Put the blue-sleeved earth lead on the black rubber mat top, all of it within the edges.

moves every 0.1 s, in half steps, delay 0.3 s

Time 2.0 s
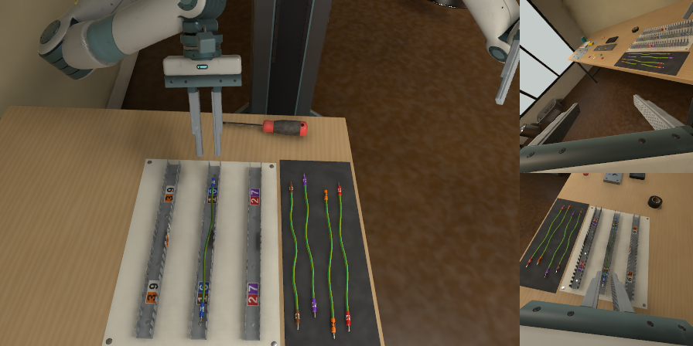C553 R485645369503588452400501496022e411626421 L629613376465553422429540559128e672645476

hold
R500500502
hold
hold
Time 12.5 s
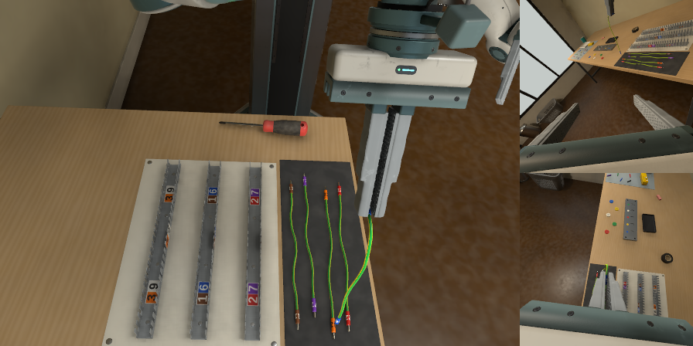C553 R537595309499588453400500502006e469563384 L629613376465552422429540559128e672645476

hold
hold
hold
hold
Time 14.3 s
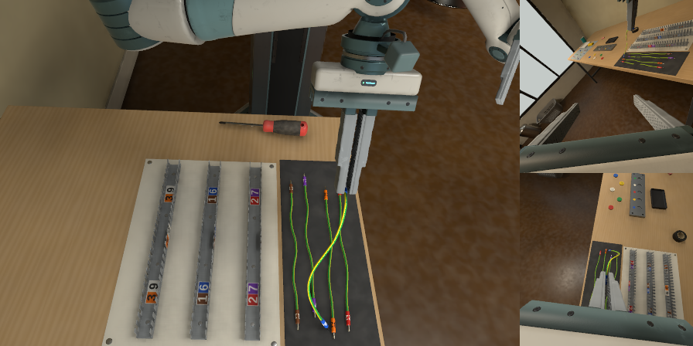C553 R537620336499590457400500502006e457581385 L629613376465552422429540559128e672645476

R500608581508500499500
R500610577508500499500
R499606571508500501500
R498596565506500501500
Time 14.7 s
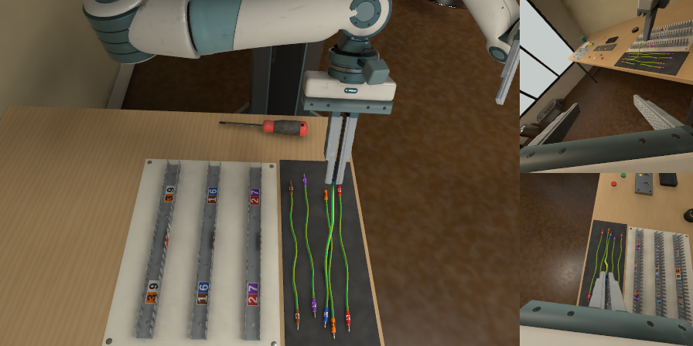C553 R537637351499592460400500502006e454589386 L629613376465552422429540559128e672645476

R500582557506500501500
R499570551
R499554540504500499500
R498538532
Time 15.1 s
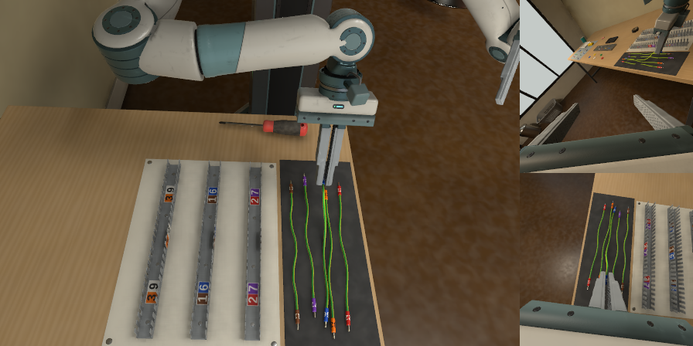C553 R538654362499593464400500502006e454600388 L629613376465552422429540559128e672645476

R498520520
hold
hold
hold
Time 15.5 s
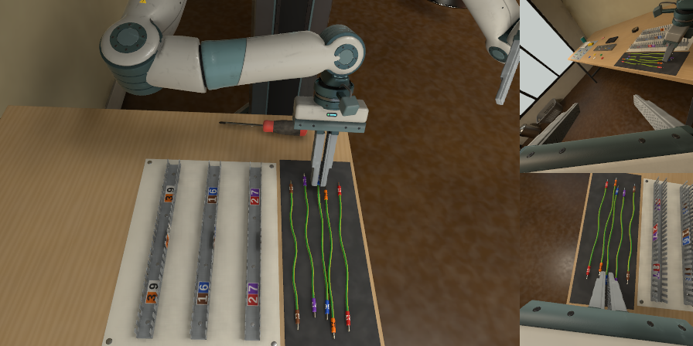C553 R538663368499594466400500502006e454606390 L629613376465552422429540559128e672645476

hold
R498498502500500500508
hold
hold
hold
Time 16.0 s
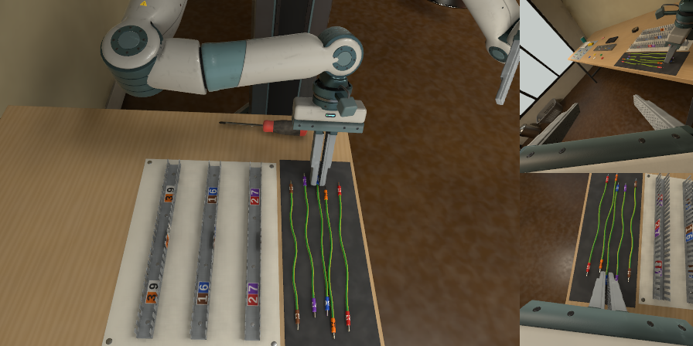C553 R538664369499594466400500502006e454606390 L629613376465552422429540559128e672645476

R500492502
R499482504
R499460508498500500505
R498436514494498501500e504456487
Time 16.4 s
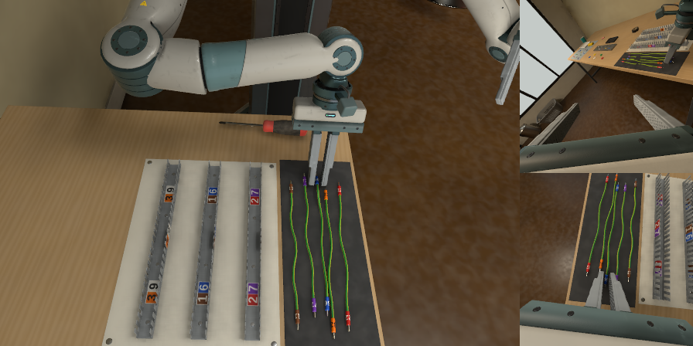C553 R538664369499594466400500502014e454606390 L629613376465552422429540559128e672645476

R499408518488498500515e504414478
R500386522480498500500e507380473
R498378524476498500512e511356475
R498384522475498502500e517356483 Le500500498
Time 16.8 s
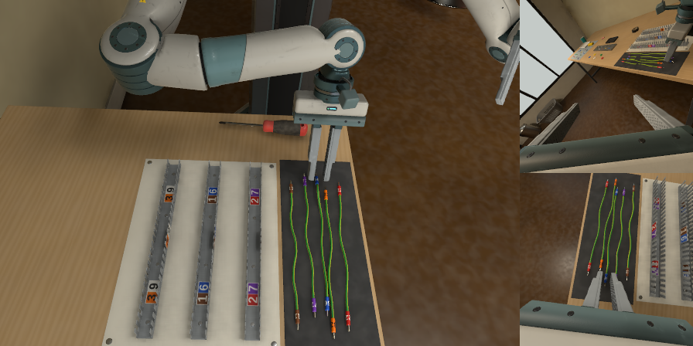C553 R538657370499593464400500502032e454600388 L629613376465552422429540559128e672645476

R497402518480498500504e516380491
R498428514486500501500e515410497
R496454509490500500500e508444499 Le498502498
hold
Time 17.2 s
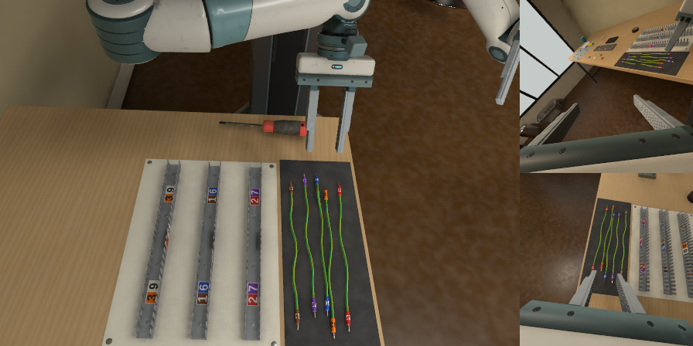C553 R538638374500588452400500501050e456577385 L629613376465552422429540559128e672645476

hold
hold
hold
hold
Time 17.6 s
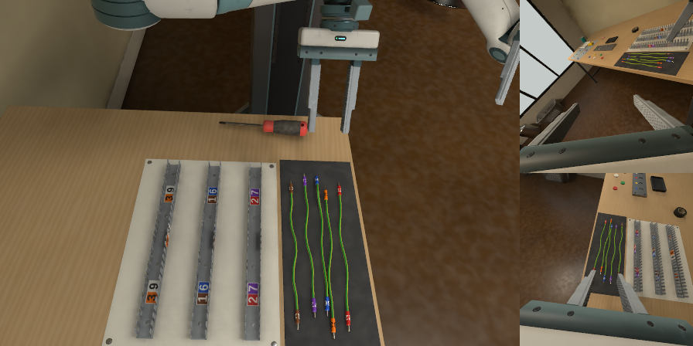C553 R538631375500585447400500500050e457570385 L629613376465552422429540559128e672645476

hold
hold
hold
hold
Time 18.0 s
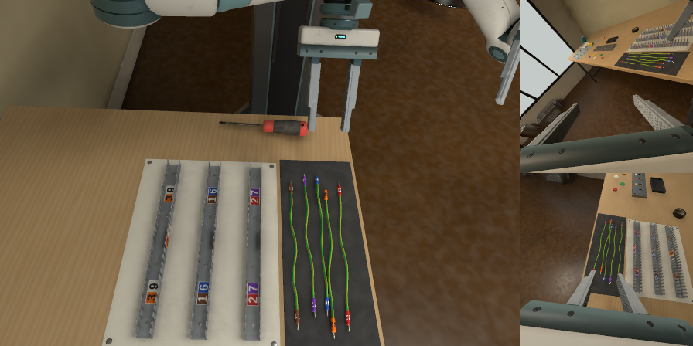C553 R538631375500585447400500500050e457570385 L629613376465552422429540559128e672645476

hold
hold
hold
hold
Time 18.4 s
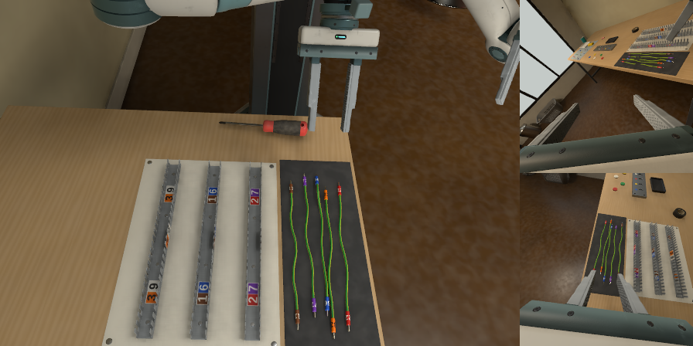C553 R538631375500585447400500500050e457570385 L629613376465552422429540559128e672645476

done
